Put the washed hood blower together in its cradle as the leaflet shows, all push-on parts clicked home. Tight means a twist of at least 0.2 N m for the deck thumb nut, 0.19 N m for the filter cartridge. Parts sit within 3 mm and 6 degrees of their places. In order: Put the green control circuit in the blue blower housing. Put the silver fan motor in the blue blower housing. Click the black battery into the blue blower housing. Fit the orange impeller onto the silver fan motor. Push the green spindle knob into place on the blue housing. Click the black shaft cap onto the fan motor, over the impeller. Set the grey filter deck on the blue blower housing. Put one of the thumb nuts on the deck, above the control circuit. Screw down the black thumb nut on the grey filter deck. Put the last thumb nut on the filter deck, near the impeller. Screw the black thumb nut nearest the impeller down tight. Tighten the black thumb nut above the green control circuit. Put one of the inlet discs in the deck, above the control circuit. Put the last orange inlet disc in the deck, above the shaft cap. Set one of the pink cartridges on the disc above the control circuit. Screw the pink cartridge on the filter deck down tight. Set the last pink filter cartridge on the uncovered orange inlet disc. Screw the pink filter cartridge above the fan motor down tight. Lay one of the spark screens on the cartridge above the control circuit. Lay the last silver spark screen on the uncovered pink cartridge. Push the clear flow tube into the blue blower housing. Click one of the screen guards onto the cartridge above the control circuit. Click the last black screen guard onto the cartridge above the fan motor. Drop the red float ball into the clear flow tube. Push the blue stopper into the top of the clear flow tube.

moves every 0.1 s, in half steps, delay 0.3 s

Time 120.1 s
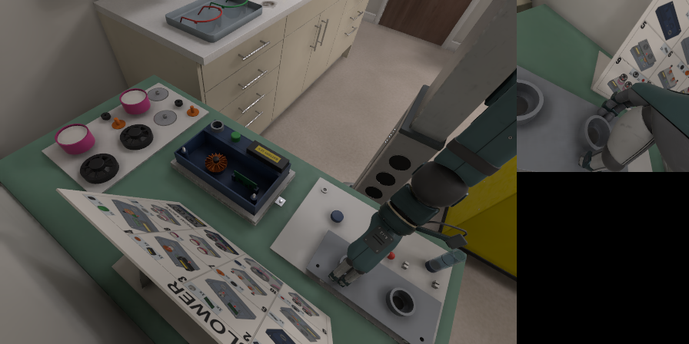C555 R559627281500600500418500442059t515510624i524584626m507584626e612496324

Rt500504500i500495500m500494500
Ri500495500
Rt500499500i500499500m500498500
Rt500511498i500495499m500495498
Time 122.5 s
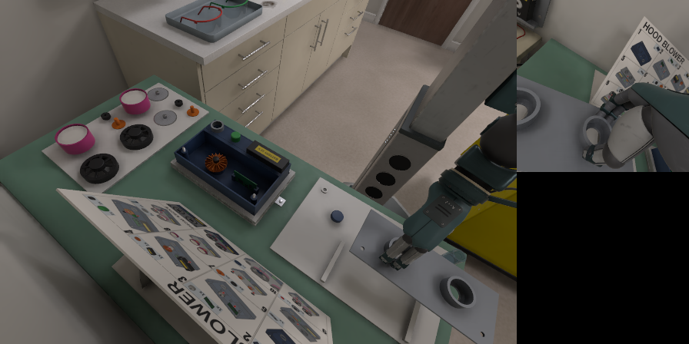C555 R574604283502600494418498443042t515518624i524575625m506574625e627474331

hold
hold
hold
R502500498
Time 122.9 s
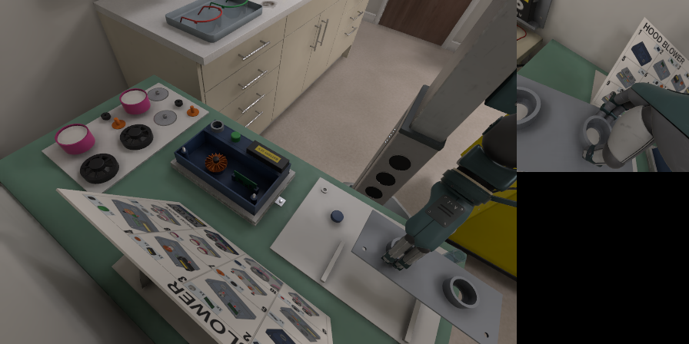C555 R575604283502600494418498443042t515518624i524575625m506574625e627474331

hold
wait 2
B498500500
B493500500
Rt504533490m499485496 B484500501
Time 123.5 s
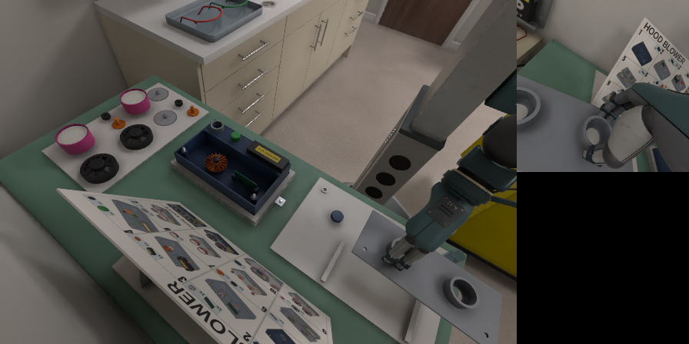C555 R575604283502600494418498443042t515518624i524575625m506574625e627474331

B475500502
B467500502
B460500503
B453500504
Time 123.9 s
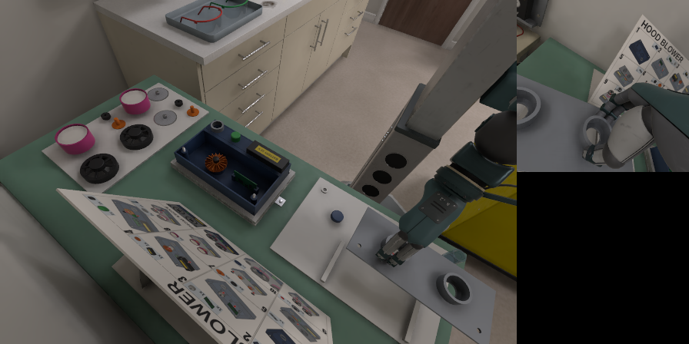C555 R571604285502600494418498443042t515518624i523575625m506574625e625474333

B448500504
B442500504
B437500505
B433500505
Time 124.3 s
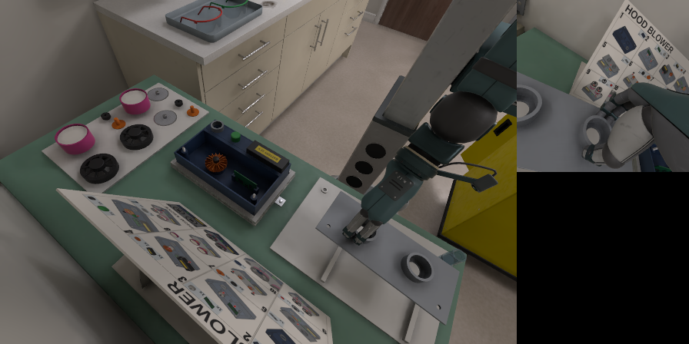C555 R557604295502600494418498442042t516518624i523575625m505574625e611474342

B431500505
B430500505
R502498498 B429499505
B429499505
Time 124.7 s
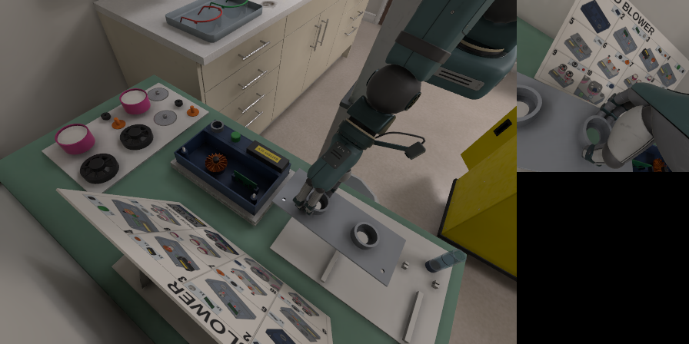C555 R532604312502600494419498441042t516518624i523575625m505574625e584474361

B431500503
B434500503
B438500505
B442500504
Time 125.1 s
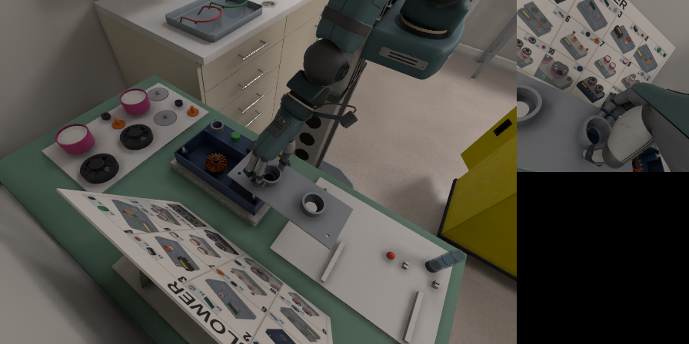C555 R511604326502600494420498440042t516518624i523575625m505574625e565474374

B447500503
B454500504
B461500503
B468500502
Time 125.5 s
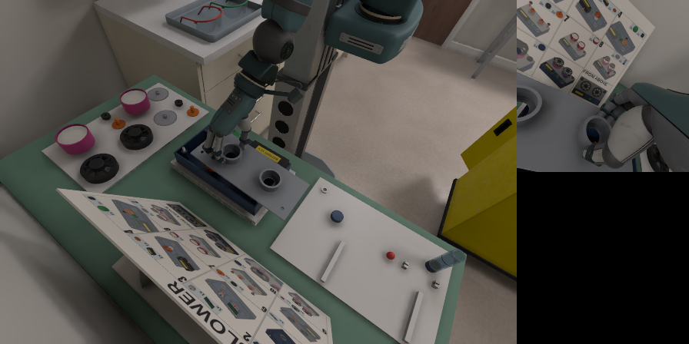C555 R490604339502600494421498439042t516518624i523575625m505574625e543474389

Rt502533490i499483496 B476500502
B484500501
hold
hold
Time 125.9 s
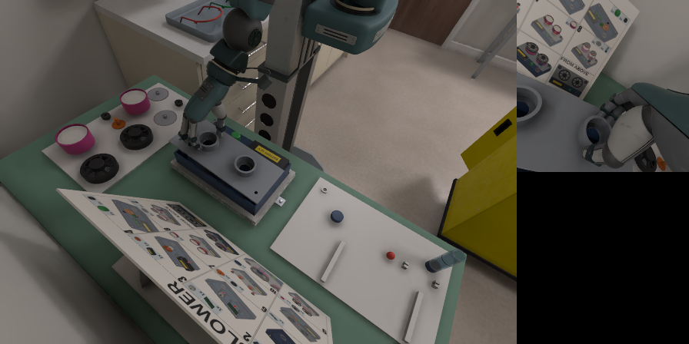C555 R477604348502600494421498439042t516518624i524575625m505574625e527474399

hold
hold
hold
hold
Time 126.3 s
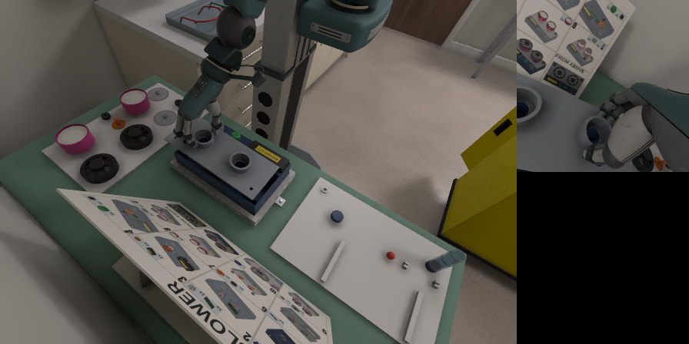C555 R476604348502600495421498438042t515518624i524575625m505575625e525474400

hold
R510504504498502498500
R518510507498504496500
R516514505
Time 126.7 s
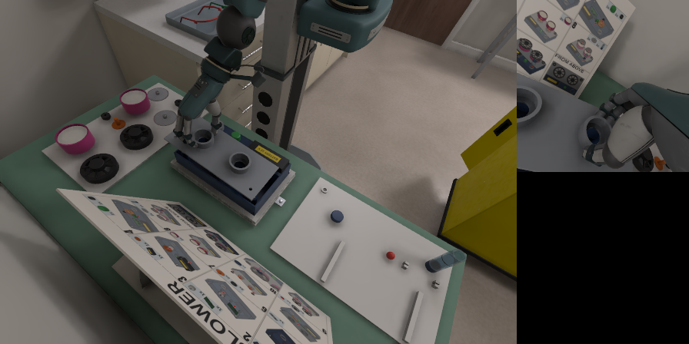C555 R475604349502600494421498439042t515518624i525575625m505575625e525474400

R508514500
Ri497483496m501485497
hold
R502500500
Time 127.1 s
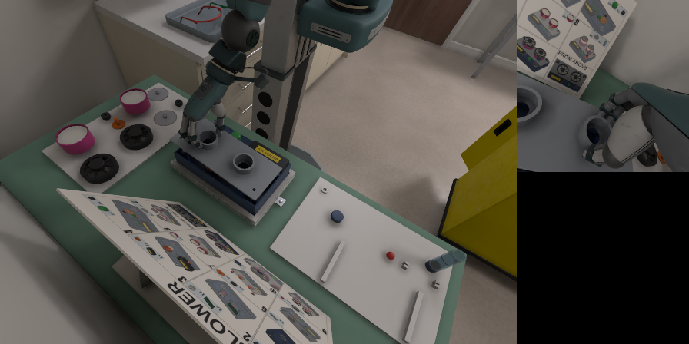C555 R478607350504600494420499440042t515518624i525575625m505575625e525475399

hold
hold
R502512498498502500500
R502524498
